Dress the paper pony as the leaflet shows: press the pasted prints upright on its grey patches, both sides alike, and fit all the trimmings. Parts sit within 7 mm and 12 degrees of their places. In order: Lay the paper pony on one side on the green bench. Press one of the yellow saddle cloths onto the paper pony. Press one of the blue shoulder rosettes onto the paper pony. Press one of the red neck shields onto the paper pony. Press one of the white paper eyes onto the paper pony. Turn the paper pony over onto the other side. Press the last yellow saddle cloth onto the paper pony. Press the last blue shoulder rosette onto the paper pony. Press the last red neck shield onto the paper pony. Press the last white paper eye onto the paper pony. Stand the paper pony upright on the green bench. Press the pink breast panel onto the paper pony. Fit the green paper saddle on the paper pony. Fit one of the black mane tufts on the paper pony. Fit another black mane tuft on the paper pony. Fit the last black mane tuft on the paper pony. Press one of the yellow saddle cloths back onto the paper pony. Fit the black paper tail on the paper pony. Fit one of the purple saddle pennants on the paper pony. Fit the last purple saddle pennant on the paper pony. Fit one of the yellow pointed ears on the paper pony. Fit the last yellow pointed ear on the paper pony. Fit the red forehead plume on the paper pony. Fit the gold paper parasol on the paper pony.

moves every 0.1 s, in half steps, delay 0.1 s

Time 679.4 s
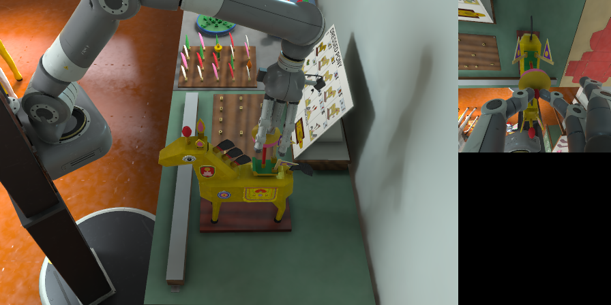C551 R517702444477597488501488401007t500488675i530594677m500518678r470594677e436615458

hold
R500500500
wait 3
Rt500514494m500475489
Rt500507498m500488496
Rt500499500m500500501
Rt500498500m500501500
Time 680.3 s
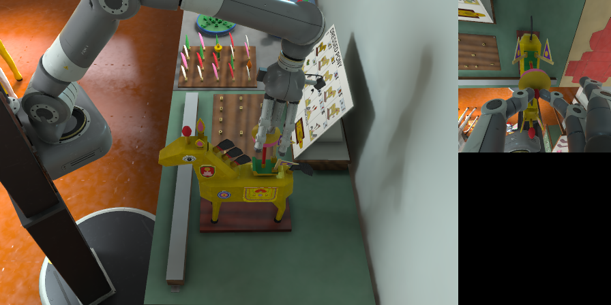C551 R517702444477597488501488401007t500488675i530594677m500519678r470594677e436615458

Rt500497500m500502500
Rt500496500m500503499
Rt500487500i500510495m500509499r500510495
Rt500487500i500517491m500507500r500517491
Rt500490500i500517490m500503500r500523486
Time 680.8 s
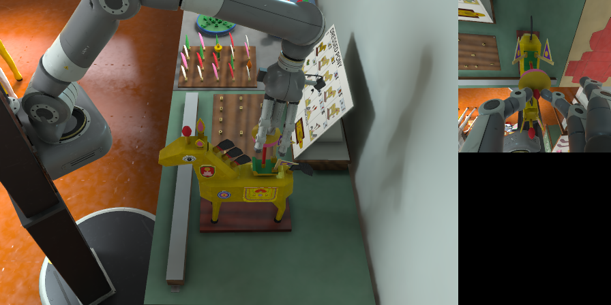C551 R517702444477597488501488401018t500482675i530596676m500523678r470596676e436615458

Ri500516489m500499500r500519487
Ri500514489m500498500r500512491
R500482500i500511491r500507494
R500456498i500507494r500504496
R492436510
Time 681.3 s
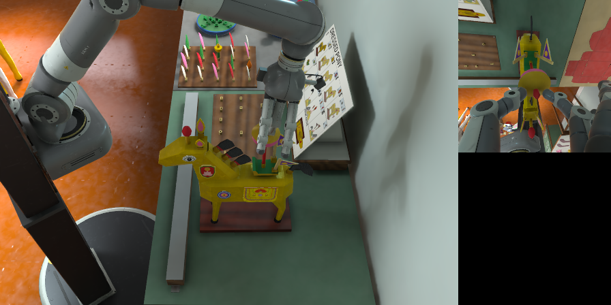C551 R517700444477597488501487401030t500472676i530621660m500526678r470622660e436615458

R481428527r500504496
R470432551500500502500r500503497
R457442570
R455452574i500501500
R459460566r500503497
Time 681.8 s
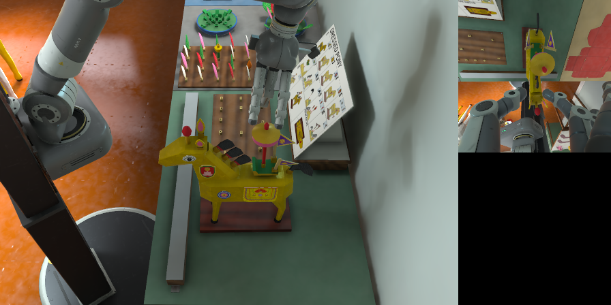C551 R510683454477597488501488401030t500472676i530624657m500526678r470620661e428609461

R468470551r500503497
R476478537r500503497
R485486523r500503497
Rr500503497
hold
